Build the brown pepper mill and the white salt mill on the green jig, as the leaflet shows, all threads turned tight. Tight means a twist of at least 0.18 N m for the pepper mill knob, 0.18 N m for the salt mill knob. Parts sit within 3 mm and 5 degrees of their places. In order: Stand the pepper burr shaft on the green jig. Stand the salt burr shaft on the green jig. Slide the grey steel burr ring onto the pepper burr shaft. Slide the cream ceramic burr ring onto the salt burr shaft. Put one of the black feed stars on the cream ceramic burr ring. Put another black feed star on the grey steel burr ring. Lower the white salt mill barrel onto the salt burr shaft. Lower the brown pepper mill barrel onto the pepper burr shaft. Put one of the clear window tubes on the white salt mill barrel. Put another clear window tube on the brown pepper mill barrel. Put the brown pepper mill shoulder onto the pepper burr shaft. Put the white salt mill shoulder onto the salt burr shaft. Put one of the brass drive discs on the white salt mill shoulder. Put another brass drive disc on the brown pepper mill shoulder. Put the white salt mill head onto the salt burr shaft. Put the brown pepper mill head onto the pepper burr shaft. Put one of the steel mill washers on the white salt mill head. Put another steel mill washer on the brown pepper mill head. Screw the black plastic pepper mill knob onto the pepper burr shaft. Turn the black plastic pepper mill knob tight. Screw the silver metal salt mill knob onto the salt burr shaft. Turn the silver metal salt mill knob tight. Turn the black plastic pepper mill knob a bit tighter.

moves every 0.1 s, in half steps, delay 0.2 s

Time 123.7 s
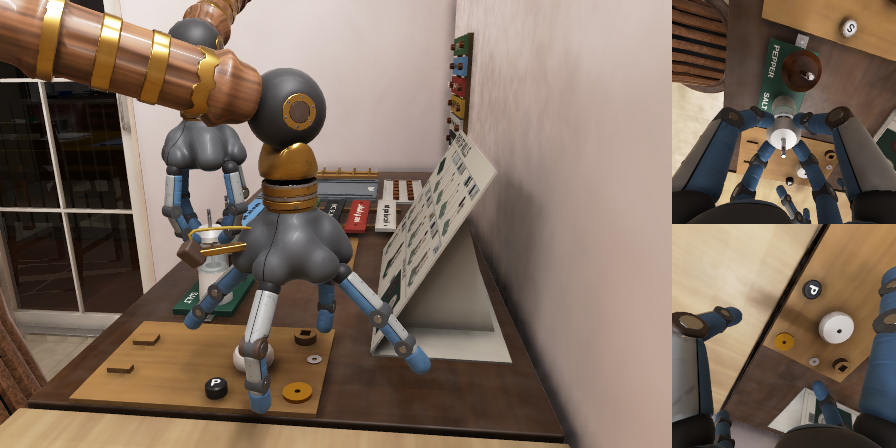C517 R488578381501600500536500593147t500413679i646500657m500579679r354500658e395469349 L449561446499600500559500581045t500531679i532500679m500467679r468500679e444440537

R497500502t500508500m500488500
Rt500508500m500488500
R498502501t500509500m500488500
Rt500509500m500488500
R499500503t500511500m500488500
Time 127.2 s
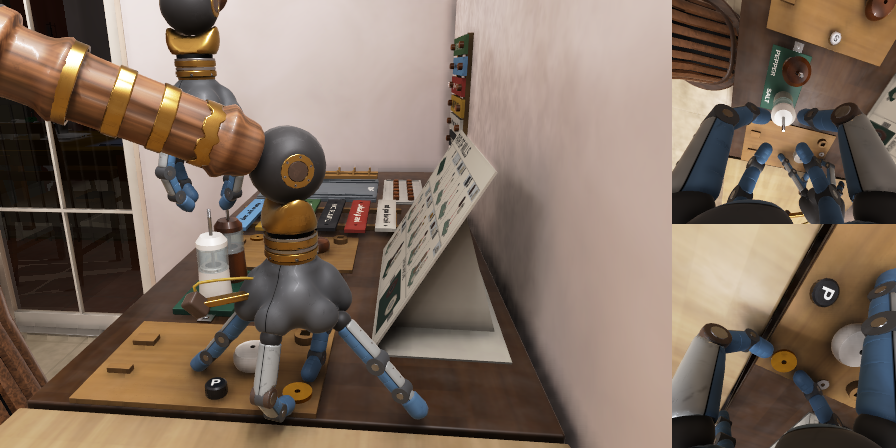C517 R488592381501600500536500593046t500467663i643500661m500532663r354500657e397474357 L449545447501600500557500582060t500539679i539500679m500460679r460500679e446431542

L505486602502466499500e483484588
L504494605500466500500e477490592
L504502605502466499500e471498591
L504510605502464499500e466504587
L505520602501464497500e463506582
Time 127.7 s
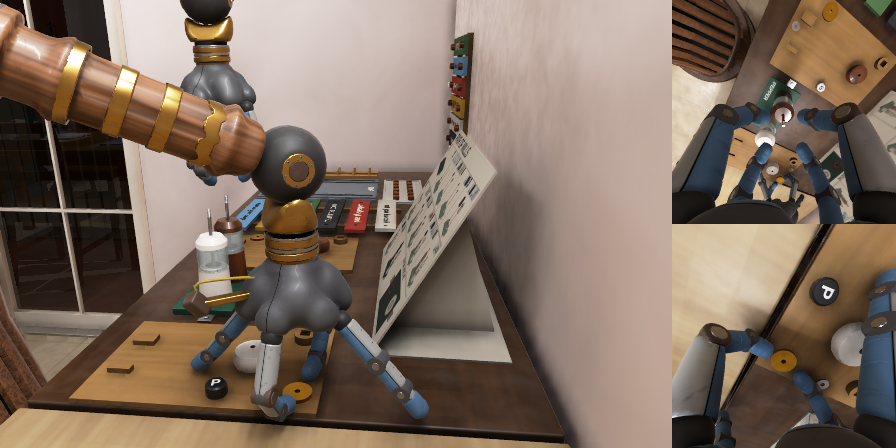C517 R488592381501600500536500593046t500467663i643500661m500533663r354500657e397474357 L450540472502600500531499595060t500540679i540500679m500460679r460500679e442426564

L505530599501466497500e459514577
L504538598502466499500e458520568
L504548593502466499500e457528562
L504554586501464497500e457534552
L502562580501464497500e458540545
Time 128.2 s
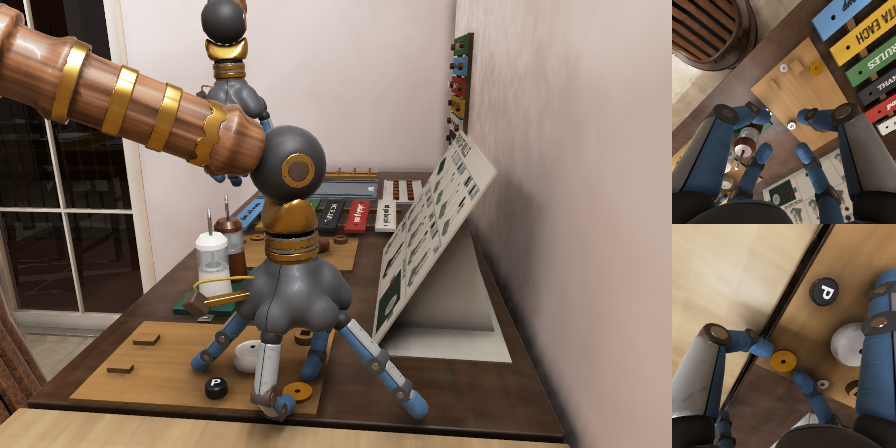C517 R488592381501600500536500593046t500467663i643500661m500533663r354500657e397474357 L452548500503600502498499600060t500540679i540500679m500460679r460500679e431429587

L503568577499466496500e456546539
L503574570499466496500e458552530
L500576562501466497500e461554521
L500566548501472497500
L500548533501480497500
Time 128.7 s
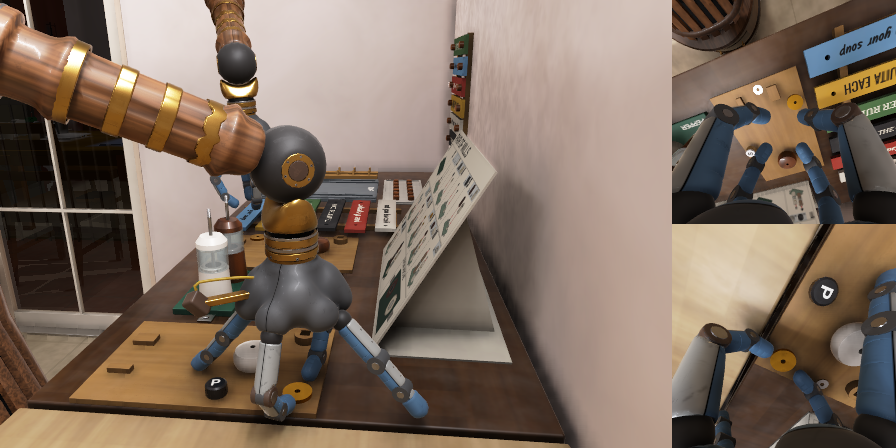C517 R488592381501600500536500593046t500467663i643500661m500533663r354500657e397474357 L454567521505600502464500593060t500540679i540500679m500460679r460500679e418440601

L500528519501488497500
L497510507
hold
hold
hold
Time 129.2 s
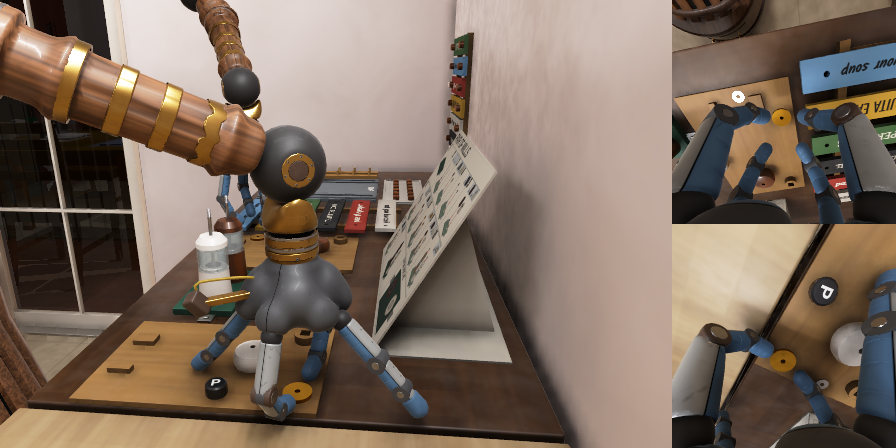C517 R488592381501600500536500593046t500467663i643500661m500533663r354500657e397474357 L454577528506600503452500588060t500540679i540500679m500460679r460500679e411448604

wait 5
R496498498 L498498497
hold
L498498497
hold
hold
Lt500501500i501500500r499500500
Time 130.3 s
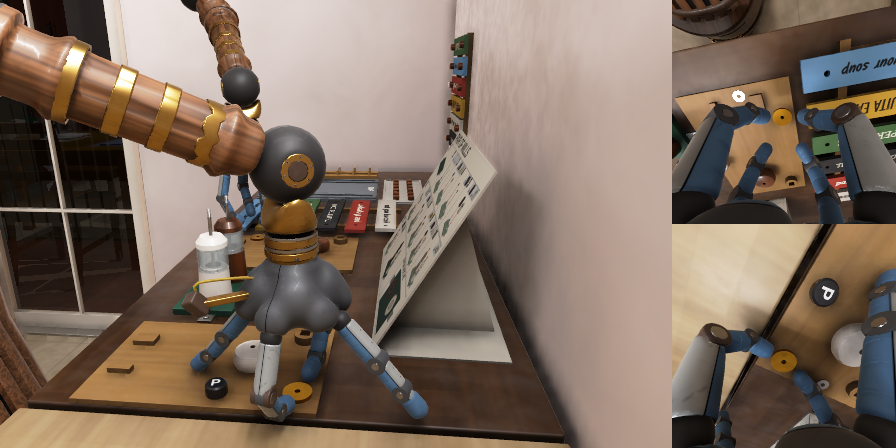C517 R488592381501600500536500593046t500467663i643500661m500533663r354500657e397474357 L454577528506600503452500588060t500540679i540500679m500460679r460500679e412448603

Lt500510503i516500504m500490503r485500504
Lt500532506i544500506m500468506r456500506
Lt500554503i577500495m500446503r423500495
Lt500553498i581500480m500442497r418500480
Lt500537494i557500478m500459494r443500478
Lt500519495
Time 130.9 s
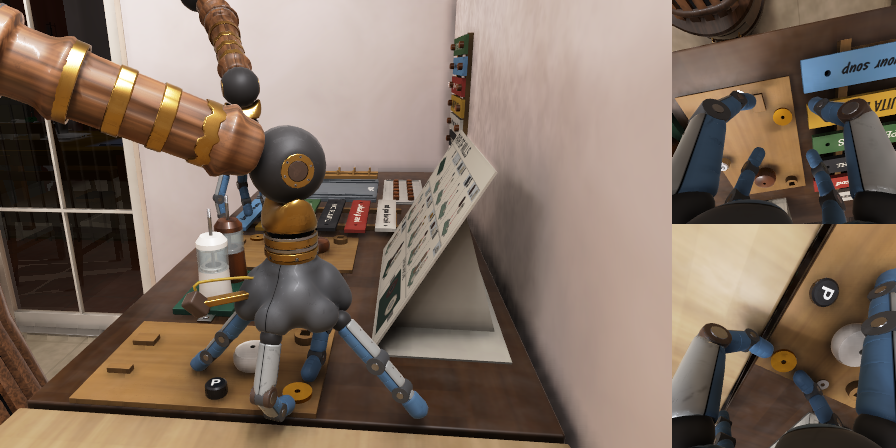C517 R488592381501600500536500593046t500467663i643500661m500533663r354500657e397474357 L454577528506600503452500588121t500571685i581500686m500431685r418500686e412448603

Li514500490r485500489
Li510500492r490500492
hold
Rt500501500i503500497m500497500 Lt500493500m500502500
Rt500504500m500495500 L497500499t500486500m500508500
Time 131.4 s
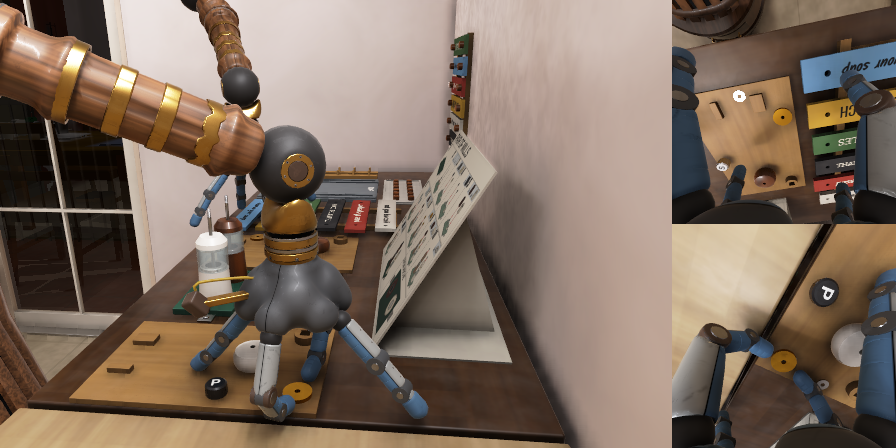C517 R488592381501600500536500593046t500467663i643500661m500533663r354500657e397474357 L454577528506600503452500588196t500610679i642500661m500391679r357500660e412448603

Rm500495500 Lm500511500
Ri504500496m500495500 L497502499t500491499m500510499
Rt500506500m500495500 Lt500495500m500510499
Rm500495500 L497502499t500496500m500511500
Rt500505500m500495500 Lt500495500m500512500
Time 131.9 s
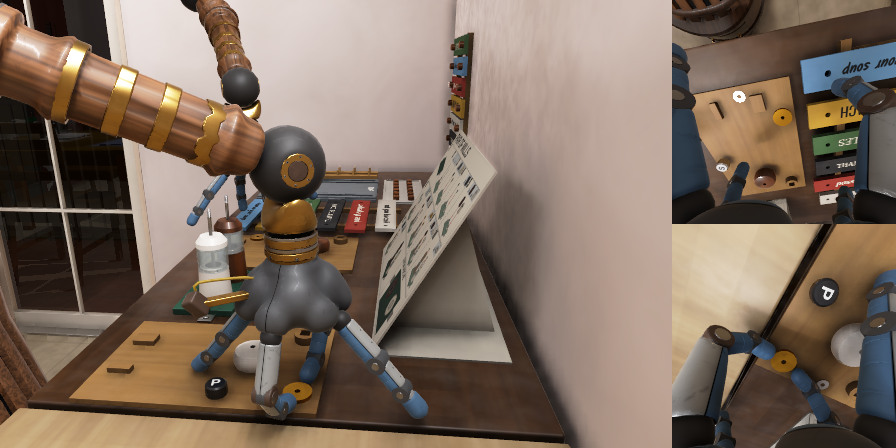C517 R488592381501600500536500593037t500471663i641500662m500528663r354500657e397474357 L454577528506600503452500588175t500596679i646500658m500402679r354500658e412449603

Rt500500499m500499499 L497502499t500494500m500512500
Rt500502498i504500497m500496497r502500502 Lt500493500m500511500
Rt500503497i500500499m500495496r505500505 L499502498t500493500m500512500
R497498499t500503498i497500502r507500506 Lt500492500m500512500
R497488499i494500505r507500506 L497500499t500492500m500512500
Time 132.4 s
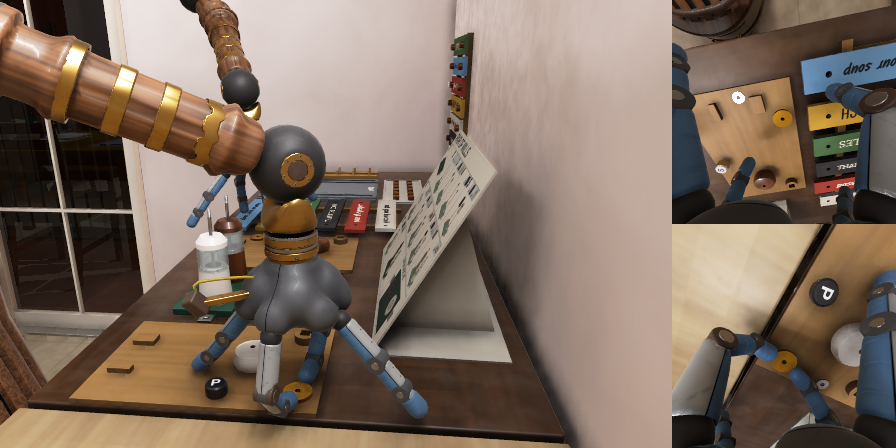C517 R488592381501600500536500593030t500475663i642500662m500524663r354500658e397474357 L454578528506600503452500588149t500587679i646500658m500419679r354500658e411449603

R493476504500502500500i492500506r506500505 L497500499t500492500m500512500
R484460523500504500500t500503498i492500506m500495497r506500504 L497502499t500492500m500512500
R471446543500506500500t500504498i493500505m500494497r505500504 Lt500492500m500512500
R464434555500510500500i492500505r505500503 L497500499t500491500m500512500
R460430560501512502500i492500505r507500505e491488475 L497500499t500488500m500512500
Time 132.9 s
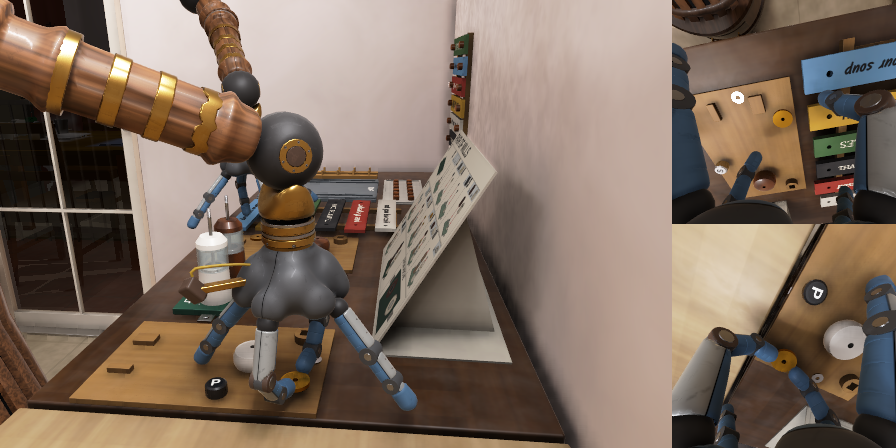C517 R487587383501600500537500593029t500475662i634500667m500523662r364500666e395473353 L454579528506600503452500588119t500575679i646500658m500437679r354500658e411450603

R460428562501512502500r506500504e497486481 L497502499t500488500m500512497
R461428564501510502500t500505497i494500503m500493496r506500504e500488488 Lt500488500m500512493
R459432565501510502500r503500502e501492494 L498502501t500488500m500511490
R457434566501510502500i496500502r502500501e504494499 Lt500488499m500512487
R455436570501510502500i495500502e508496504 L497500499t500488494m500505493
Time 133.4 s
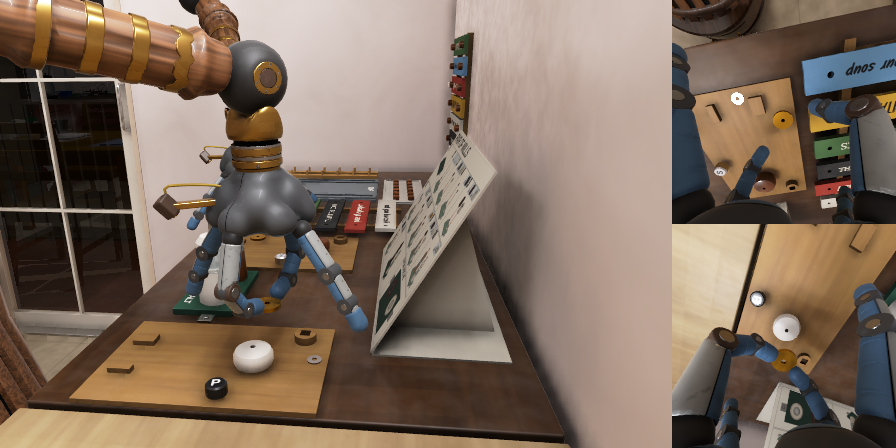C517 R477568399502600499547500588028t500476663i624500673m500523663r372500672e391470345 L454580527506600503452500588083t500558679i646500658m500455676r354500658e411450603

R455440570501512502500e511498510 L497500499t500488490m500504495
R453446574501512502500i496500502r502500501e514502515 L497502499t500490489m500502498
R452452577501510502500 L500502500t500491492m500501499
R450462581501510502500i498500501r503500502 Lt500496500i498500502m500504497r503500502
R447472583501510502500 L499500498t500503503i501500500m500501499r500500499
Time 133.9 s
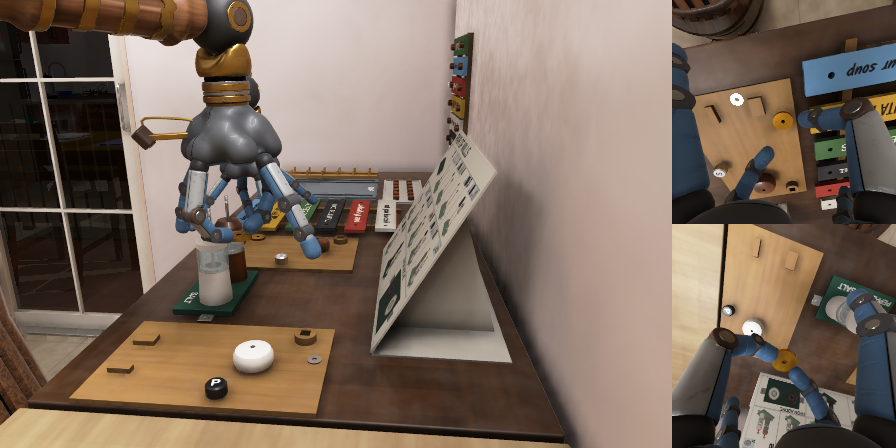C517 R465552419502600500556499583028t500476663i617500676m500523663r375500673e391470345 L454580528506600503452500588052t500538669i646500658m500466664r354500658e411451602

R447490583499510503500 L497502499t500500498r499500499
R452504577501510502500r500500499e516520542 Lt500498496m500501500
R464514557501508502500 Li498500502m500504499r501500502
R474516534500504500500r500500499 Lt500498497i500500499m500499500r500500501
R487510516r504500502 Li501500499m500498501
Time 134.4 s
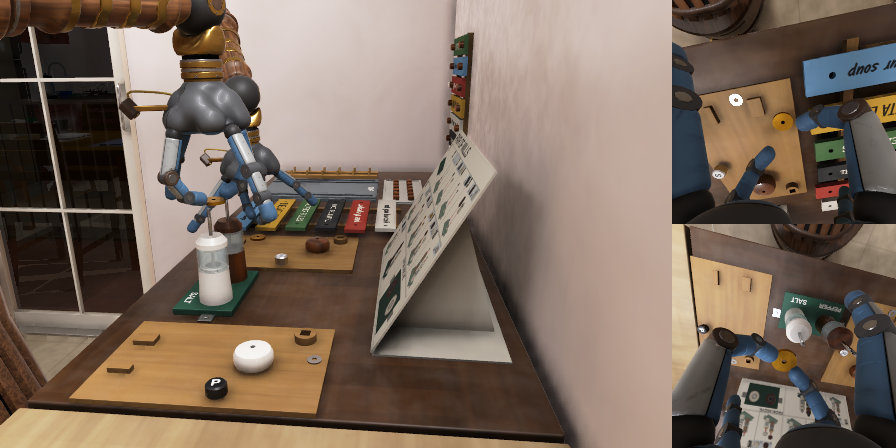C517 R452547441501600500564500577028t500476663i615500677m500523663r378500675e394475354 L454581528506600503452500588047t500534666i646500658m500468662r354500657e411451602

Rr506500503 Li502500498
Li505500496r499500499
hold
Li502500498
hold
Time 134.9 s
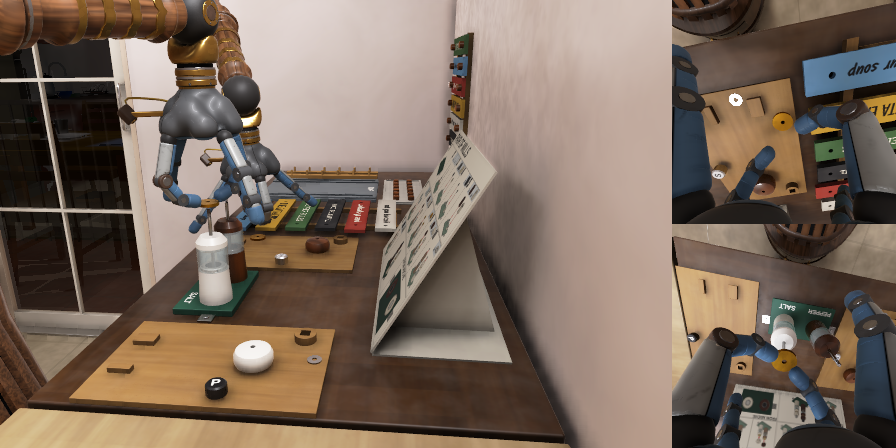C517 R449549446501600499566500575028t500476663i615500677m500523663r382500676e394477357 L454581528506600503452500588045t500533663i644500659m500468663r356500659e411451602

hold
R498510497 L497514499
R498524497 L497530499
R498540497 L496540498
R499548498 L498542497e503526479
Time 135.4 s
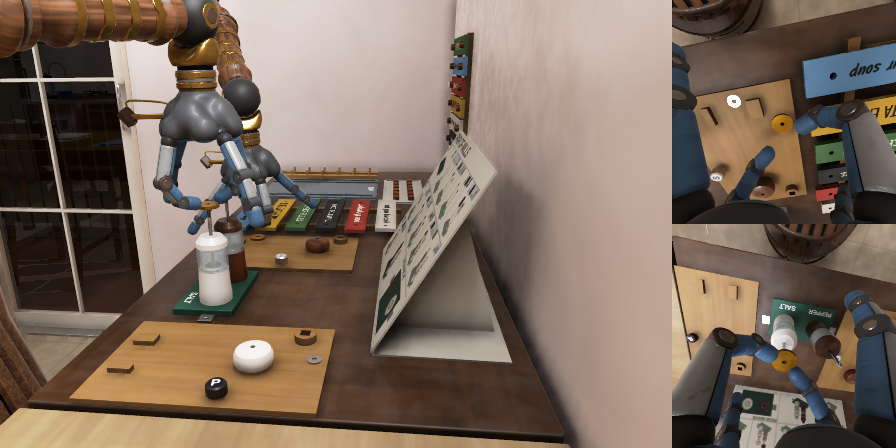C517 R449551446501600500566500576028t500476663i615500677m500523663r383500677e394477357 L454584528506600503452500588046t500533663i646500657m500468663r356500659e411452602

R496546498 L499532498e505518482
R497532499 L497518499
R498516497
L497500499
hold
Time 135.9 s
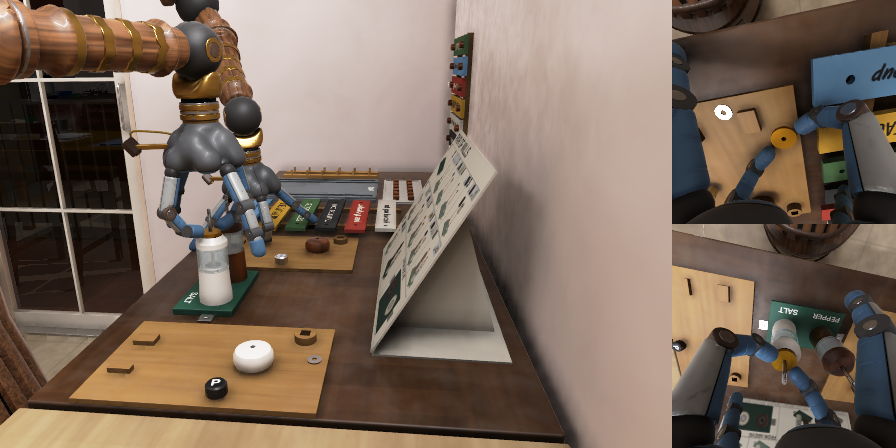C517 R449562446500600500566500576028t500476663i615500677m500523663r383500677e392481359 L454592528506600503452500588045t500532662i646500657m500468662r356500659e411458598

hold
Lm501499501
Lt500501501
Rt500502499m500496498 Lt500497501m500504501
R497498499t500501500m500499500
R497496499t500499500m500501500 Lt500497500m500505500
Rt500498500m500502500 Lt500495500m500505500
R499488498t500497500m500503500 Lt500495500m500505500
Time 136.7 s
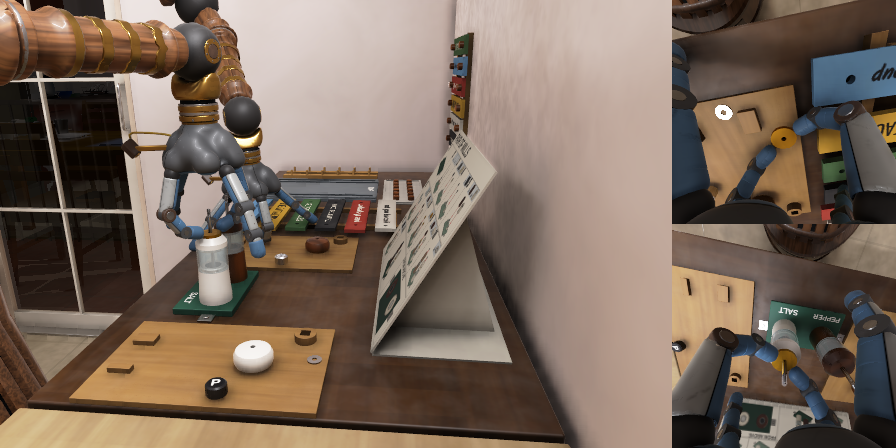C517 R448562446501600500566500576028t500476663i615500677m500523663r383500677e391481359 L454592528506600503452500588039t500530663i646500657m500471663r356500659e411458598

R499472498t500493500i514500493m500508500r487500493 Lm500504500
R497456499t500490504i517500491m500513505r481500489 Lt500501500m500500501
R497442499t500488508i521500487m500513508r481500488e516478492 Lt500499499i498500502m500502498r499500499
R503448491500498500500t500492507i515500489r484500489e516474487 Lt500498498i493500506m500504497r502500502
R510474475501492502500t500495505i513500490r488500491 Li493500506r505500504
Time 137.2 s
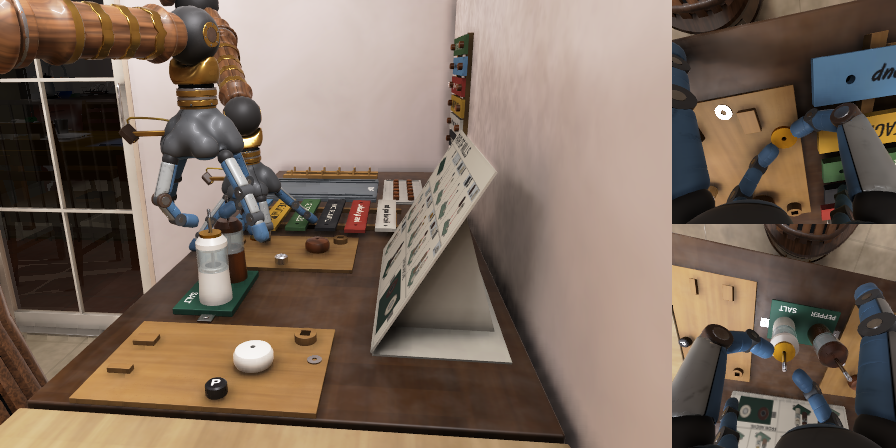C517 R448555446501600500565500576048t500466665i629500671m500533665r369500669e392480358 L454592528506600503452500588031t500526663i646500657m500475663r356500659e411458598

R518504455501484502500t500499501i509500493 L498492497t500497499i493500506r506500505
R528526436500476500500t500498501r497500497 L498480497i492500506r505500504
R534540425500472500500t500501498i502500498r498500498 L498460489
R535548422500470500500t500502498i501500499 L497438473498500501500t500497498m500505498r502500501
R533550423500468500500t500501499r496500496e496482476 L495424456t500497498i493500504r503500502e524466494
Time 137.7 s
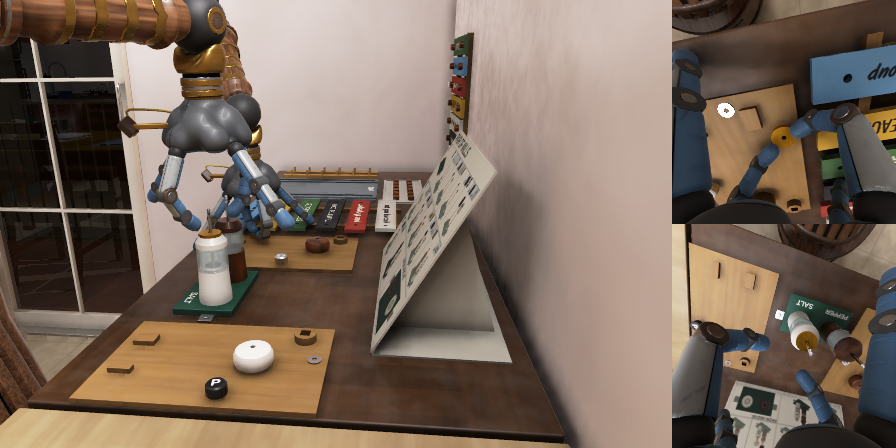C517 R454554435500600500554500584060t500460671i645500658m500539671r356500659e393474351 L454589527506600503452500588029t500525662i636500666m500476661r364500666e411457599

R533552423499468498500t500499501e500482481 L496420443499500503500i492500505r503500502e534466482
R537552421499470498500e500486486 L496422431t500496498i492500505m500506497e536474474
R535552422500470500500 L497426426499500503500i492500505r499500499e539478468
R534548425499468498500 L494430422i493500504r499500499e539482460
R532546429501470497500 L495432420499500503500e540484455
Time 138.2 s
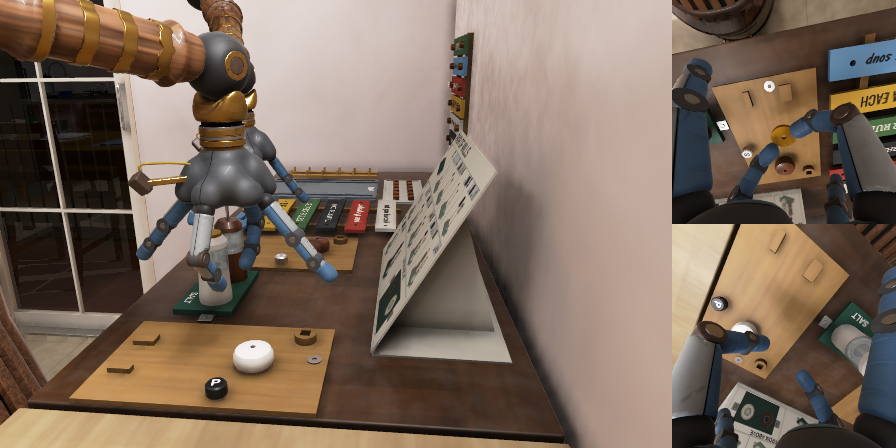C517 R464568414500600500526500597060t500460671i646500657m500539671r357500660e391470345 L453569513504600502452500588028t500524662i626500672m500477662r372500672e417448598

R527538439501476497500 L494436418498500504500e541486449
R516526456499482498500 L495440415i497500501e540490445
R510514475499490498500 L492446412e539496439
R503504491499496498500 L493452409498500501500e538496434
L494462411498500504500i497500501e535502429
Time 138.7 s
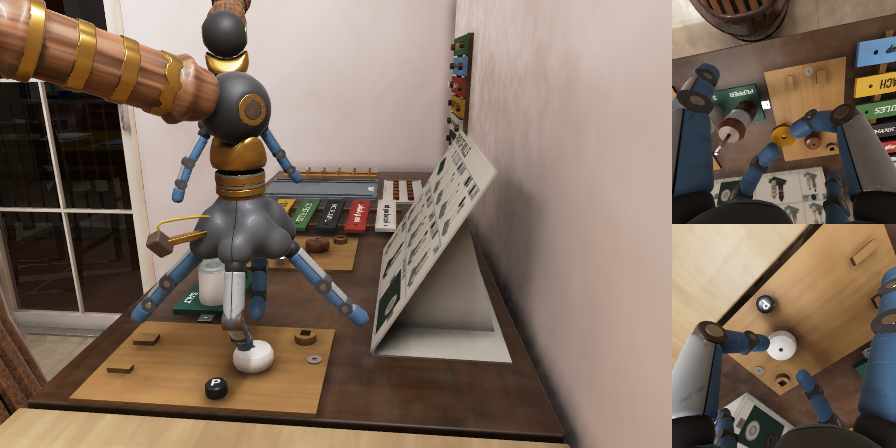C517 R472579397500600500503500600060t500460671i646500657m500539671r357500660e391468344 L452551490502600501452500588028t500524662i619500676m500477662r376500674e427444586

L496478417e531506427
L495502434e521514441
L496520462e508520461
L496522486e499518484
L497510499497500499500e498508497
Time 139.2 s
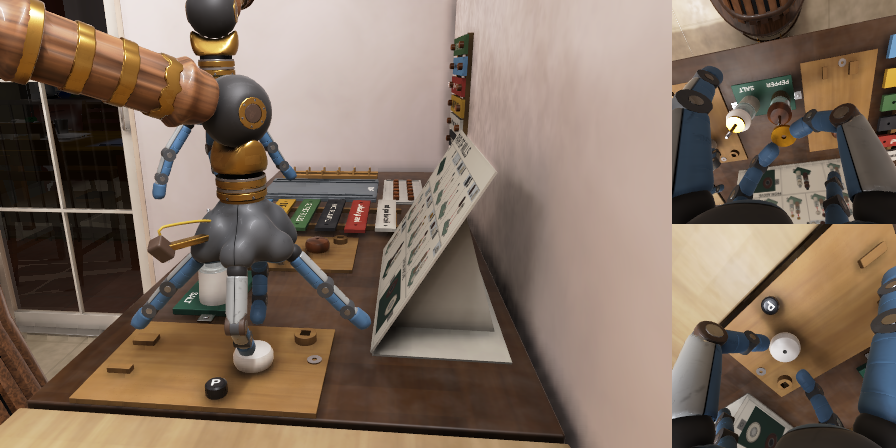C517 R472579397501600500502500600060t500460671i646500657m500539671r357500660e391468344 L451546469500600501452499588028t500524662i616500677m500477662r376500674e436444568

hold
hold
L498500501
hold
hold
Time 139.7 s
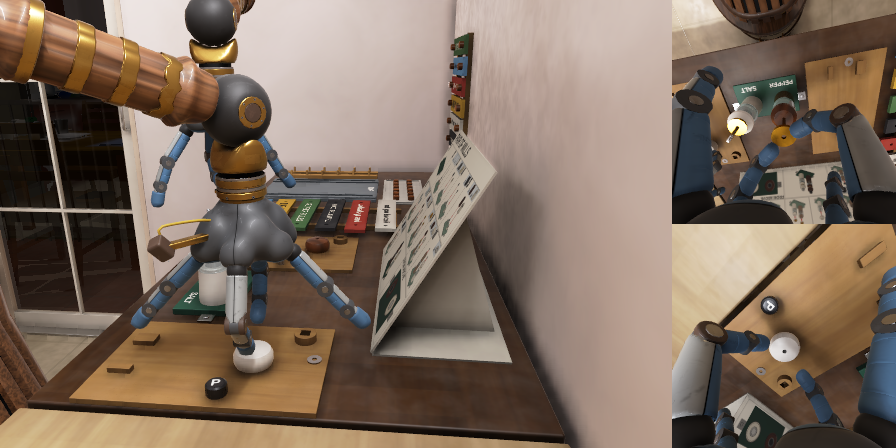C517 R472579397501600500502500600060t500460671i646500657m500539671r357500660e391468344 L451549468500600500452500588028t500524662i616500677m500477662r376500674e436446566

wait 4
R498498504 L498498504
hold
hold
L498498501
hold
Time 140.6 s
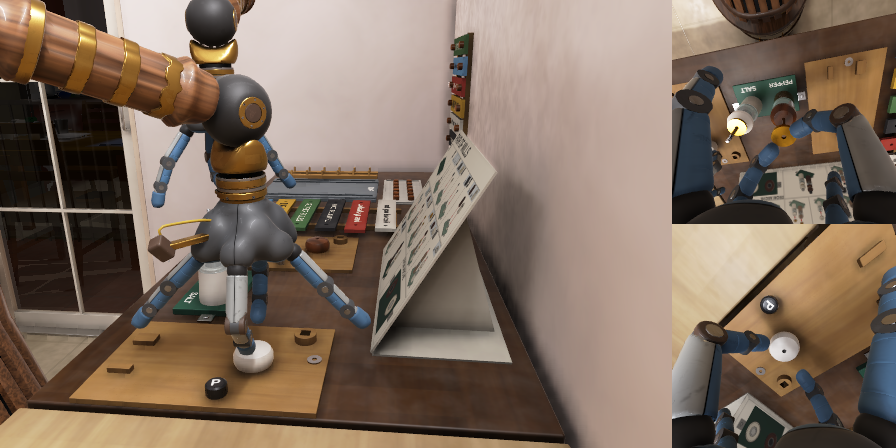C517 R472579397501600500502500600060t500460671i646500657m500539671r357500660e391468344 L451549468500600500452500588028t500524662i616500677m500477662r376500674e436446566

R497506499 L498504501
R497520499 L498514501
R497534502 L500530500
R498540501 L500546500
R498534501 L498548501
R498522501 L497538502e497518488
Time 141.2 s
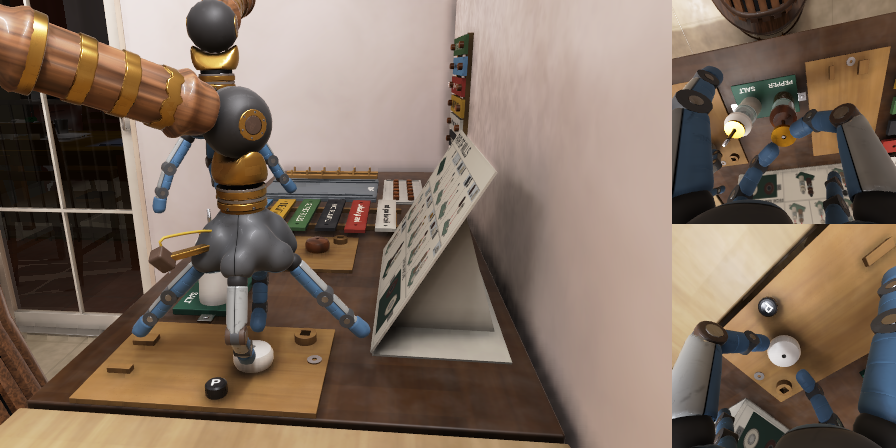C517 R472584397500600500502500600060t500460671i646500657m500539671r357500660e391470346 L451553468500600500452500588028t500524662i616500677m500477662r376500674e435449566

R498510501 L497524502
R498502501
L497500502
hold
hold
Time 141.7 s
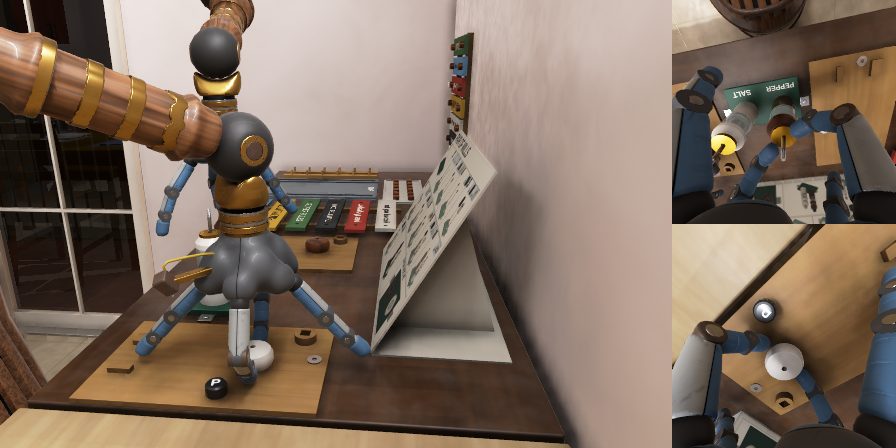C517 R472590397501600500502500600060t500460671i646500657m500539671r357500660e391473348 L451562468500600500452500588028t500524662i616500677m500477662r376500674e434453564

Rt500504496m500495493r497500498 Lt500498499m499503499r497500498
Rt500506492 L498498501t500500499m500501500r499500500
Rt500505493m500495493 L498496501t500501500m500499500
Rm500495498 L498492501t500502500m500498500
Rt500501502m500498500 L498480501t500503501m500497500r499500500
Rt500500505i496500504m500495499r504500503 L498464501t500507500i514500493m500492500r490500494
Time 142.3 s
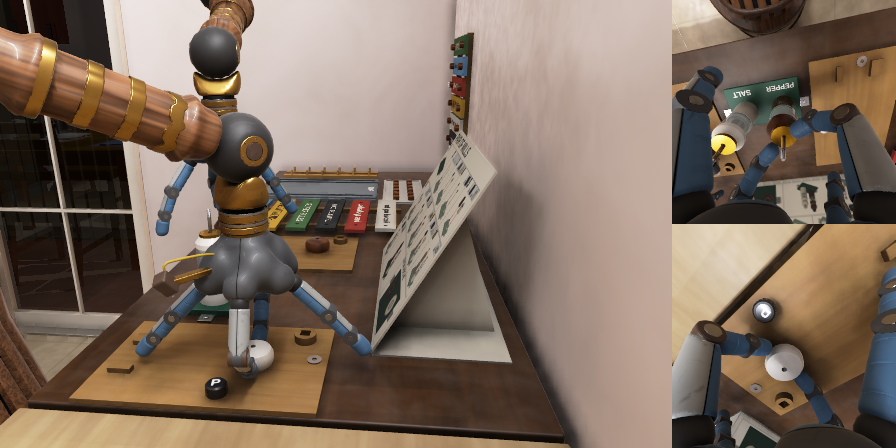C517 R472590397501600500502500600050t500465664i646500657m500535664r355500658e391473349 L451561468500600500452500588029t500525662i616500677m500476663r376500674e434453564

Rt500504502i493500506m500492495r508500506 L498446501t500510504i517500491m500487506r488500492
Rt500505499i493500506m500491495r508500506 L499440503t500512509i517500490m500487509r484500488e512466507
Rt500507496i492500506m500489494r508500506 L515456519t500508508i516500489m500491507r488500491
R498496501t500509491i492500506m500491496r508500506 L533478536t500504504i514500489r491500492
R498486504i492500506r508500505 L551498553t500504503i510500492r495500495
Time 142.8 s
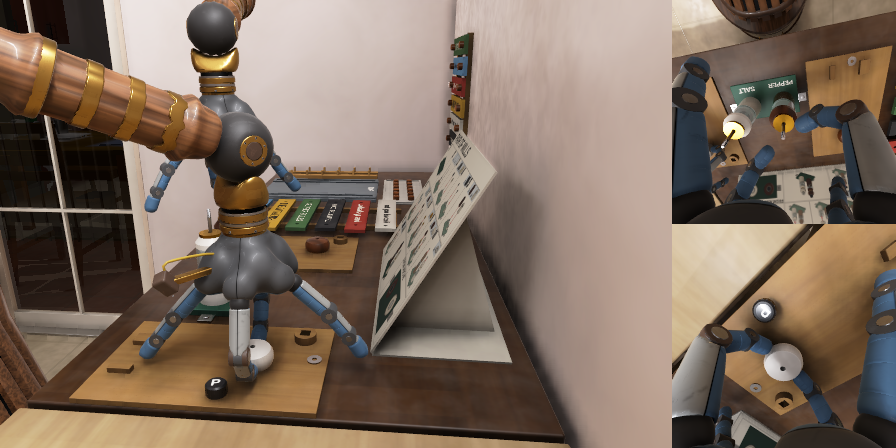C517 R472590397501600500502500600047t500465668i641500662m500531662r361500663e391473348 L451551468501600500452501588052t500536667i631500669m500464668r365500667e436447566

R494472509500502500500i492500505r508500505 L562512565t500501500i506500495r496500496
R484454530500510500500t500507495i492500505r508500505 L566524571r497500497e489498527
R474440551500516500500i492500505r507500504 L564534568t500498498e490502518
R467430562500520500500i492500505r507500504e507486496 L561544563t500499499e490514511
R464426569501522502500r507500504e509488499 L558552563e489522505
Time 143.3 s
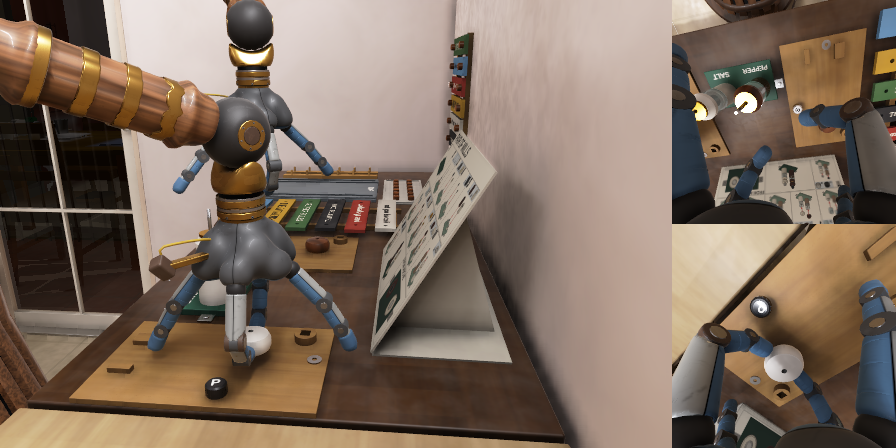C517 R471584400501600500505500600046t500466664i629500671m500532663r372500670e390472346 L466551482500600500452500588061t500541672i646500658m500460671r355500658e433444575

R465424571501522502500e512492504 L556558559e491528497
R465426571501522502500t500507497r506500503e514496510 L551564553e492532488
R463426572501522502500e517498515 L545570547e492538481
R460428574499522503500 L539568541e495536477
R461432576499522503500 L526554528
